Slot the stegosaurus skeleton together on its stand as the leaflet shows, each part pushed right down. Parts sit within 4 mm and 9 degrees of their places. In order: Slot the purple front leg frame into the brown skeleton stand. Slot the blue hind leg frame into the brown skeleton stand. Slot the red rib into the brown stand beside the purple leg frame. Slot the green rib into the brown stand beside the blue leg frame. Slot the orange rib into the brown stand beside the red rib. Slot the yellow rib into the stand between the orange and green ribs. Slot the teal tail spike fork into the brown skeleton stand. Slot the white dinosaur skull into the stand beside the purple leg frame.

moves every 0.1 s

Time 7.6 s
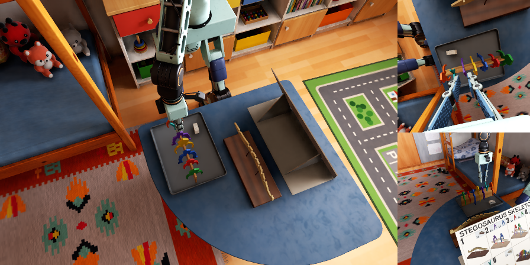C566 R483692343501600500535500406022e498563407

R501505500
hold
R500501500
hold
hold
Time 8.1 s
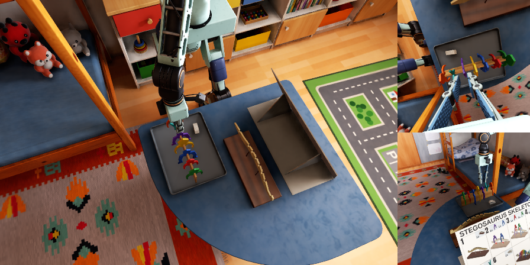C566 R483693343500600500535500406022e498564407

hold
R500511500
R500522499500499500500
R500528499
R500526499
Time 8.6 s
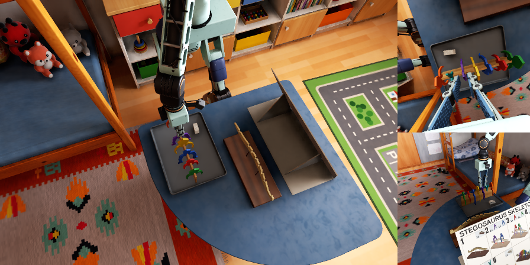C566 R483703343500600500536500407022e498568402

R500517500
R500508500
R500503500
hold
hold
R500499500500500500478
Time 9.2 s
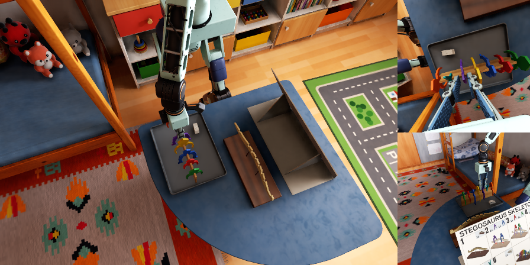C566 R483706343500600500536500407022e498570399

hold
R500500500
hold
hold
hold
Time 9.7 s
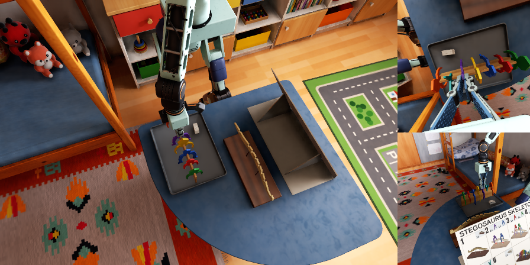C566 R483706343500600500536500407005e498570399

hold
hold
R500494500
R500486500
R500475500
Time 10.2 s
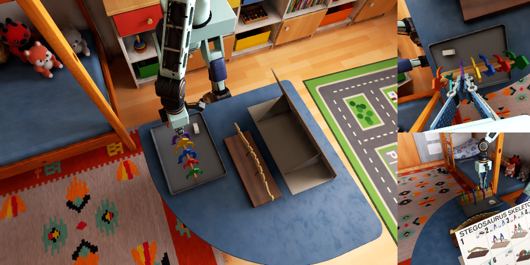C566 R483703343500600500536500407005e498568401

R500466501
R500458500
R502453499
R512454494
R523460487
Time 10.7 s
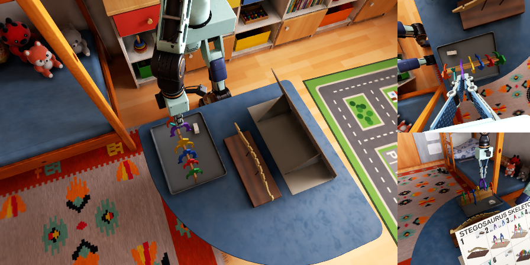C566 R485681342500600499536499407005e499560413

R533469481
R538477479
R541484477
R543489476
R545493475
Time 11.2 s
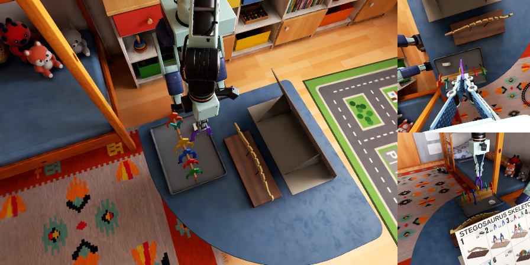C566 R505668330500600500536501407005e507562411

R545495475
R545498475
R544500475
R544502475
R545505475
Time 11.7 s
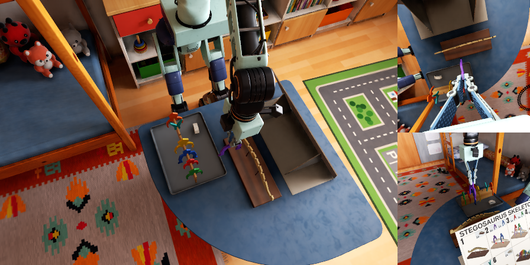C566 R527667318499600501536501407005e517573400

R545508476
R543511476
R542515476
R540520477
R536528480
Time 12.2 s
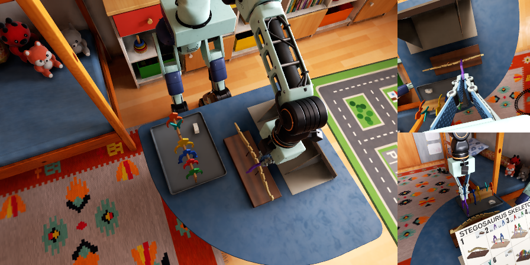C566 R553674303499600501536501407005e528595387

R529535484
R517538489
R506537495
R501528498
R500520499
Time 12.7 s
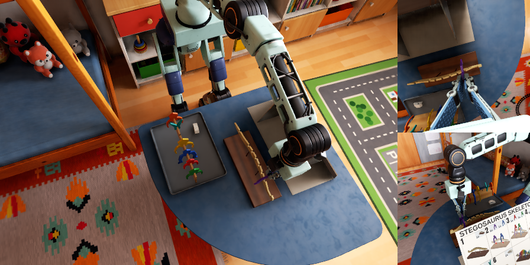C566 R561693299500600500536500407005e532612381

R500511500
R500505500
hold
hold
hold
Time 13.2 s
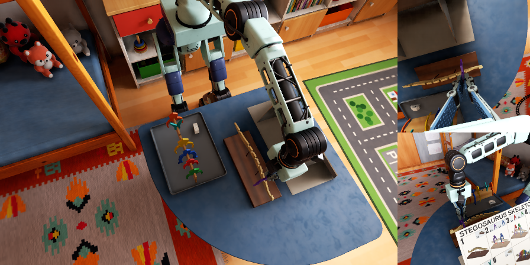C566 R561696298500600500536500407005e532613381

R498504498
R498508497501500500500
R498511498
R500510499
R500511500
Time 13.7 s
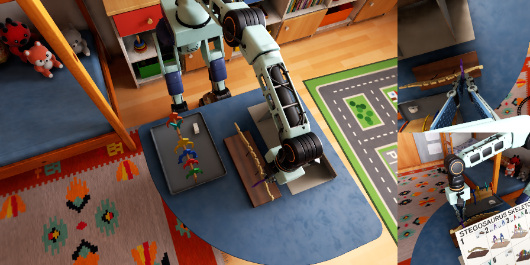C566 R561701298500600501536501407005e532617379

R500512500
R500511500
R500510500
R500509500
R500508500
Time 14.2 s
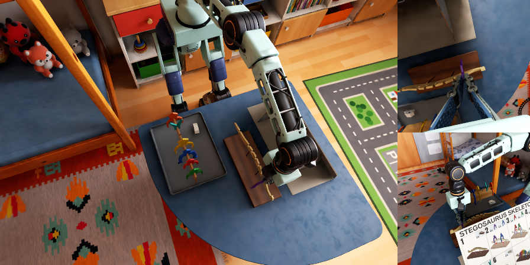C566 R561707298500600501536501407005e532619379

R500504500
hold
hold
R500502499500500501514
R500502499500500501509
hold
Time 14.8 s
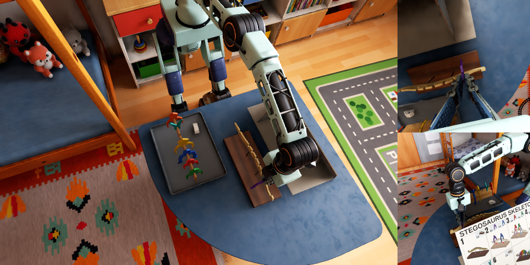C566 R561707297499600501536501407012e533621378

R500500500
hold
hold
R500493500
R499486500499500499500
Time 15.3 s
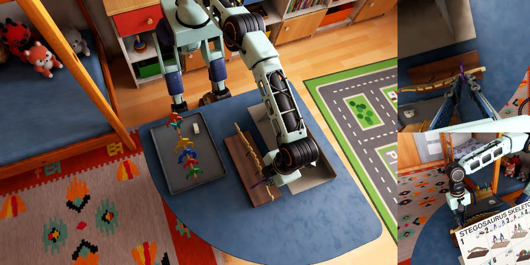C566 R561706297499600501536501407015e532620379

R494479502
R486475505500500500507
R473476510
R461480515
R455484517
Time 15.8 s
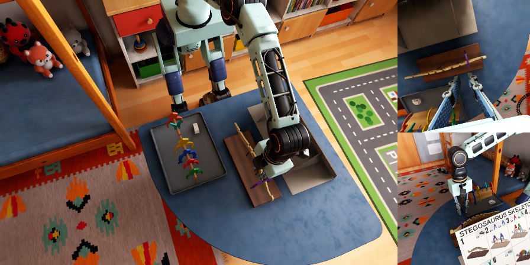C566 R550695302500600500536500407022e528600384

R455488517
R455491517
R454492517
R454493517e476475511
R454494517
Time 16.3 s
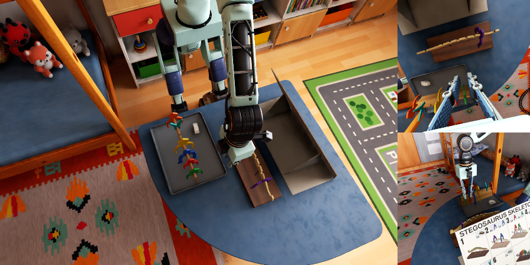C566 R527690310500600499536499407022e516582391

R453495518
R453497518
R453500517
R455502516
R459507515
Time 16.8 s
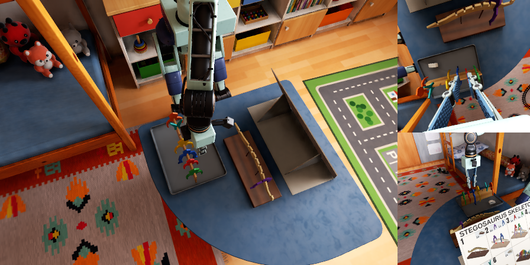C566 R499688321500600500536500407022e504573397

R468511512
R482515507
R494516503
R499511500
R500505499
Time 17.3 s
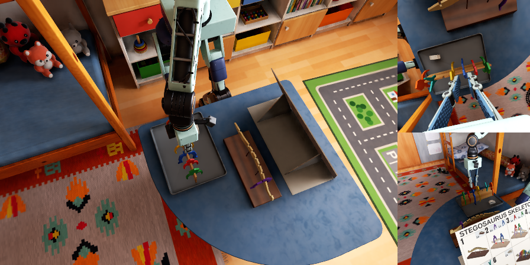C566 R490695325500600500536500407022e500574395

hold
hold
hold
R499510500
R499520499
R499524499
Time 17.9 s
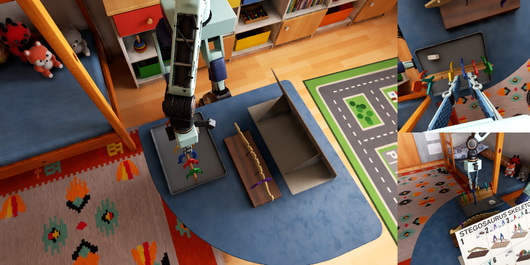C566 R490698325500600500536500407022e500576393

R500521499
R500514500
R500507500
hold
R500501500
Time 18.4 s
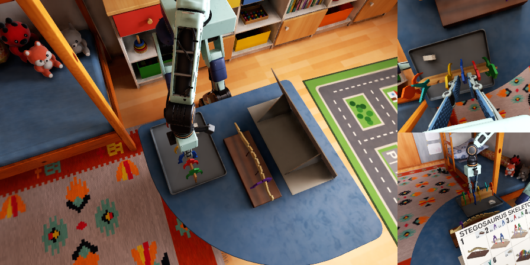C566 R490707324500600500536500407022e500579390

R500500500500500500478
hold
hold
hold
hold
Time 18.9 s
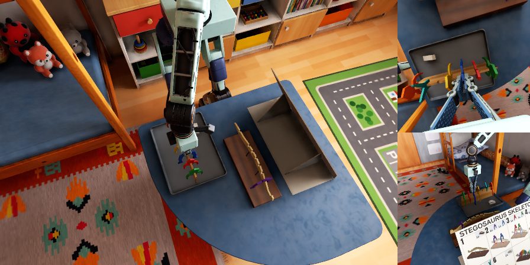C566 R490707324500600500536500407005e500579390

hold
hold
hold
R500494500
R500486500
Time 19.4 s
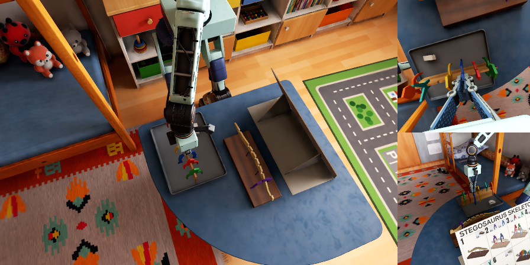C566 R490706324500600500536500407005e500579391

R500476500
R500468500
R503460501
R507454501
R517457502
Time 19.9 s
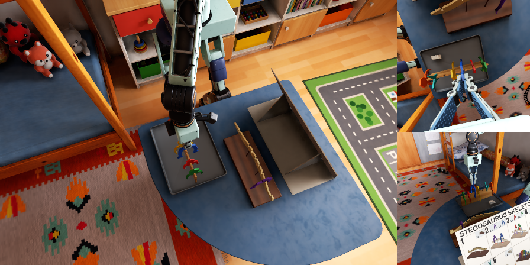C566 R491687324500600500536500407005e501570399

R529464503
R539474505
R544481505
R547487505
R548493505
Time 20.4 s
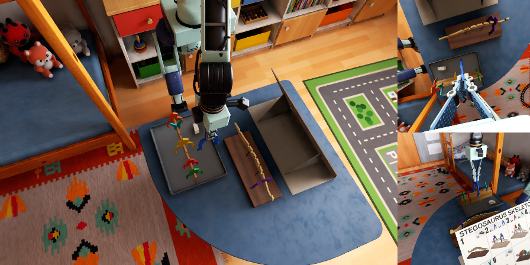C566 R512673326499600500536500407005e509565406

R549498506
R549502506
R549508505500500499500
R546513505
R542522505
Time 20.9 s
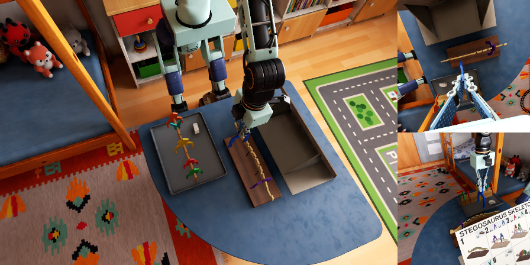C566 R539675329500600500536501407005e520568407

R535530504
R520535502
R507535500
R500528500
R499520500
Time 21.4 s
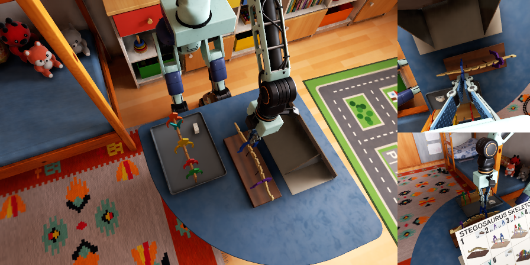C566 R549692330500600501536500407005e526575401

R500511500e498504496
R500504500
R500501500
hold
hold
R500503500
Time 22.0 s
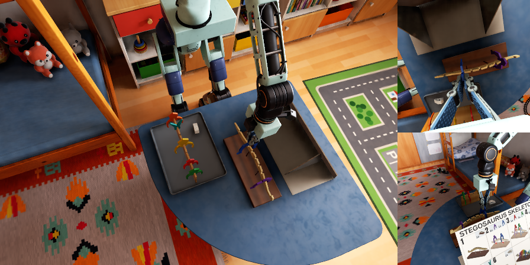C566 R549695330500600500536500407005e526576400

R500507500
R500510500
R500512501
R500511500
R501510500
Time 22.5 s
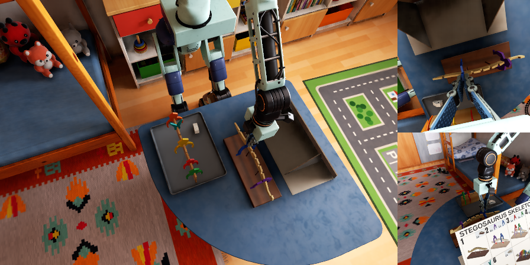C566 R549700330500600500536500407005e527578398

R500509500
R500508500
R500504500
R500502500
R500502500500499501500
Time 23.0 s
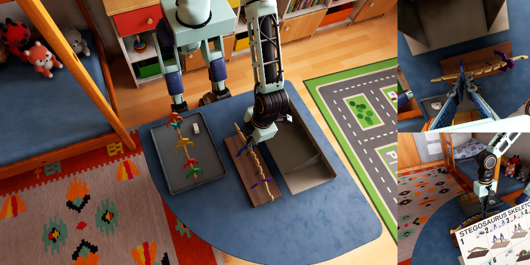C566 R549703330500600500536500407005e527580397

hold
R500502500500500500500
R500502500500500500514
R500502500500500500509
hold
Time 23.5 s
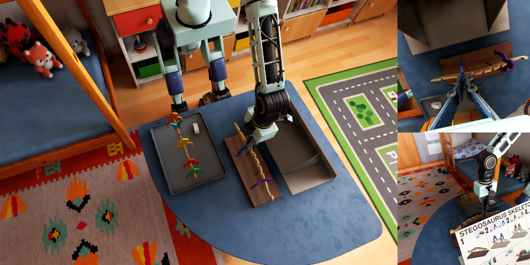C566 R549703330500600500537500407005e528580397

hold
hold
hold
hold
hold
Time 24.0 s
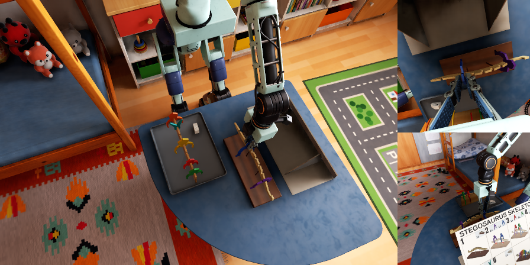C566 R549704330500600500537500407015e528580397

R500493500
R499485500
R495476499
R489471497500500500507
R473473492
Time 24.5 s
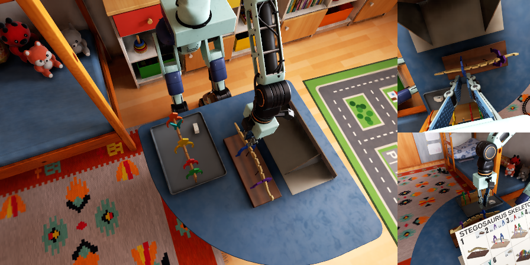C566 R545693330500600500537500407019e525575400

R458479488
R450486485
R449491485
R449495485
R448497485
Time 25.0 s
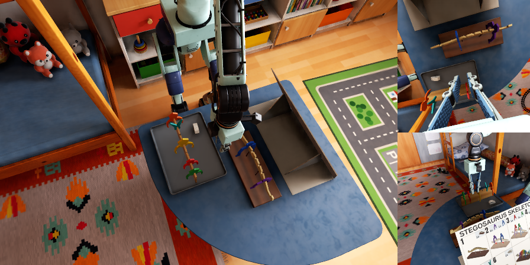C566 R518687322500600500537500407022e513573399

R448500485
R450503485
R455509487
R464515490
R480518494
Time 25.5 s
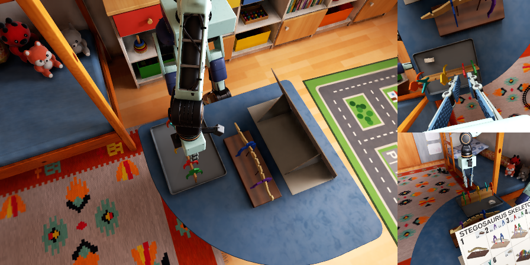C566 R494691315500600500537500407022e502577392

R493517498
R500511500
R500505500
hold
R500501500500501500500
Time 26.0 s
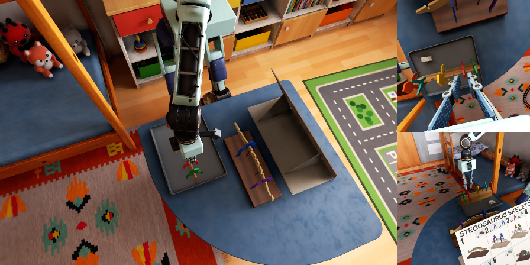C566 R493696315500600500536500407022e502580390

hold
hold
hold
R500509500
R500519500
R500524500500501500500
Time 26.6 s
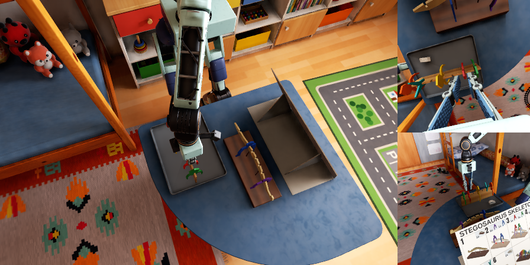C566 R493698315500600500536500407022e502582388

R500521500
R499514500
R499507499
R500503499
R500501500
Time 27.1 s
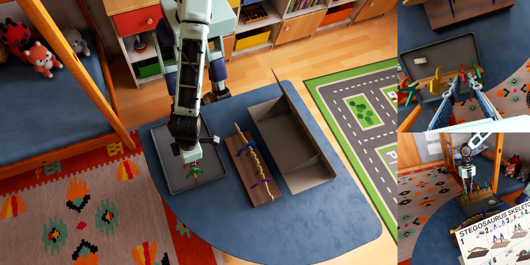C566 R493706315500600500535500406022e502585386

hold
R500499500500500500478
R500500500
hold
hold
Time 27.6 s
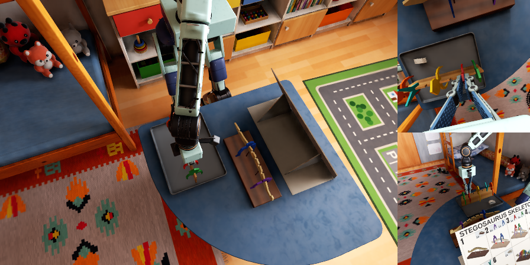C566 R493706315500600500535500406006e502585386

hold
hold
hold
hold
R500493500
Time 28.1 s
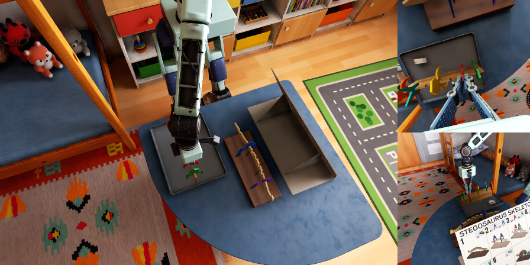C566 R493707315500600500535500406005e502585386

R500485500
R500475500
R502468500e497485512
R511463499
R522462497
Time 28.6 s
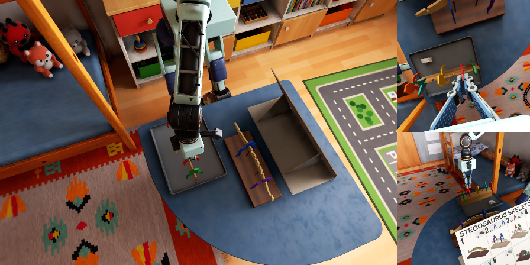C566 R495692315500600500535500406005e502578391

R536470495
R545479493
R548487493
R550491493
R550495492
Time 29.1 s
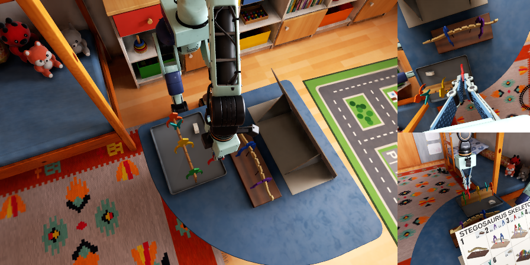C566 R518681311499600500535500406005e512579393

R551499492
R550502493
R551505493
R550510492
R546515493
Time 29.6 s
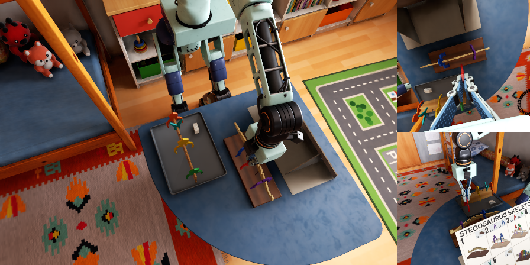C566 R546683307499600500535501406005e525589388

R538521494
R527524496
R514523498
R505519499
R501511499
